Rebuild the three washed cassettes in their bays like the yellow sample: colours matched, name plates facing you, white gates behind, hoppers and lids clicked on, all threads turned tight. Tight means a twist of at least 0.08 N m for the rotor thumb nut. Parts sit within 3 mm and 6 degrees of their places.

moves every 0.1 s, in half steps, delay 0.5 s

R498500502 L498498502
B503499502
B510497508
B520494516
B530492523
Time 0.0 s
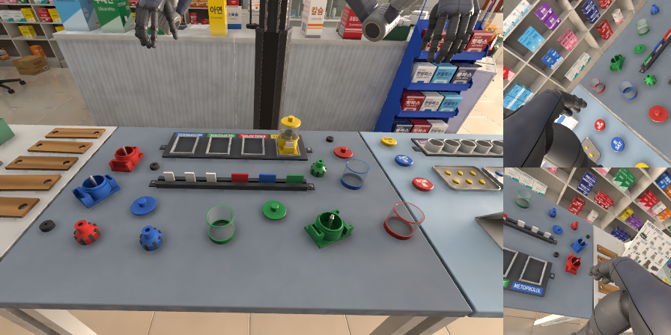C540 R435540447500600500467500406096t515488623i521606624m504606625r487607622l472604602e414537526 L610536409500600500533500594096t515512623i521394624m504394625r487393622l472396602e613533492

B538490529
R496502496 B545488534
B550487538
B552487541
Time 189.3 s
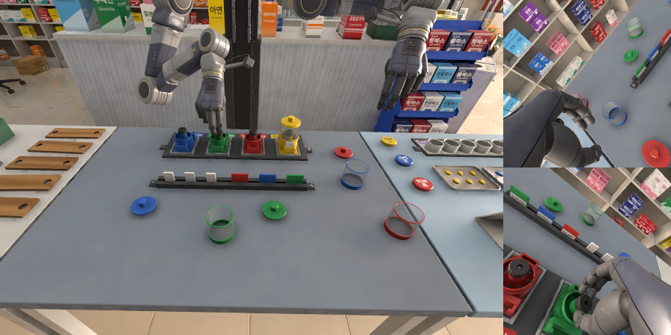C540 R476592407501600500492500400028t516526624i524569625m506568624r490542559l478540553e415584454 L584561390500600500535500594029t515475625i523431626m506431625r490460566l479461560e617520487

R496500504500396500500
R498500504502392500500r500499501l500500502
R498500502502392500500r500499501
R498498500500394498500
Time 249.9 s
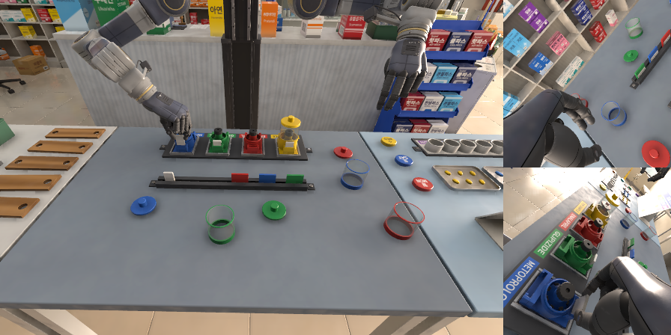C540 R448595399500600501600500498010t515529624i515563625m507545562r490542556l478542551e374551455 L583561390500600500535500594029t515475625i523431626m506431625r490460566l479461560e617520487

R500504500
R500502500
hold
hold
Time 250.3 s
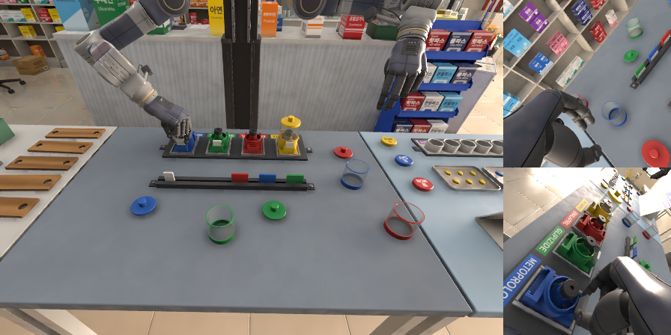C540 R448598399500600501600500498010t515529624i515563625m507545562r490542556l478542551e375552456 L583561390500600500535500594029t515475625i523431626m506431625r490460566l479461560e617520487

Rt500509498i501492498
Rt500503499i500497499
Rt500499500i500501500
Rt500498500i500502500
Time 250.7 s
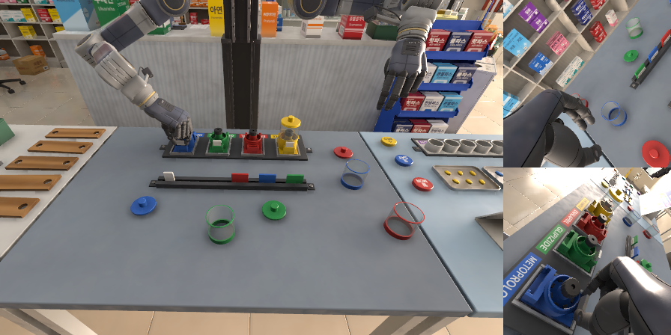C540 R448599399500600501600500498010t515529624i515564626m507545562r490542556l478542551e375552456 L583561390500600500535500594029t515475625i523431626m506431625r490460566l479461560e617520487

Rt500497500i500503500
Rt500496500i500504500
Ri500504500m500498503r500500503l501498502
Rm500498507r500499504l500499503
Rm500499508r500498507l500499504
Rm500500506r500500504l500499503
Rm500500505r500500504l501497504
R498498502m500500502r500500502l501498503
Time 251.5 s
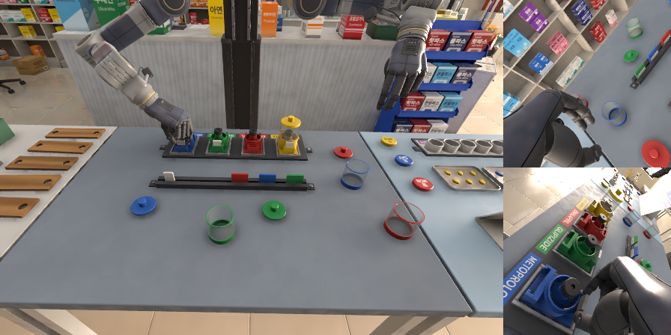C540 R448599398500600501600500498017t515524624i515569626m507545563r490542556l478542551e375552456 L583561390500600500535500594029t515475625i523431626m506431625r490460566l479461560e617520487

R498494502t500499500i500501500m499500502r500500502l501499503
R500476502r500500502
R500460496e492478486
R498460462t500499500m500500501r500499501l500501501e500472458
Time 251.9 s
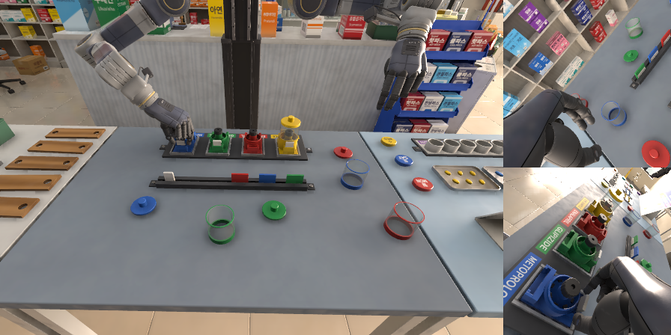C540 R448599398500600501600500498018t515524624i515570626m507543571r490541562l478540555e375552456 L583561390500600500535500594029t515475625i523431626m506431625r490460566l479461560e617520487

R496468426e514476434
R496482408e524478424
R496494402500498500500e530480426
R496502404498498500500e536484430
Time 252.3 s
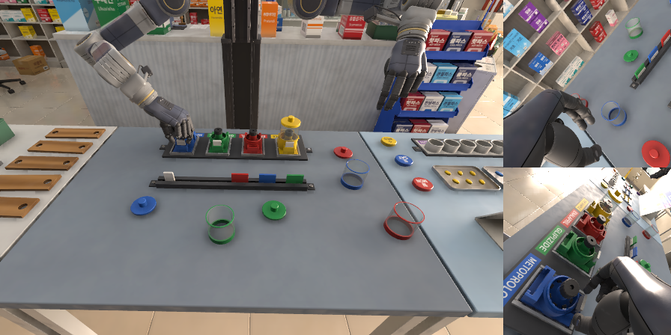C540 R448595398500600501600500498019t515523624i515571626m506543574r490541565l479538559e374550455 L583561390500600500535500594029t515475625i523431626m506431625r490460566l479461560e617520487

R496510416e538488438
R496520444e530498460
R498528474e518506482
R498520492
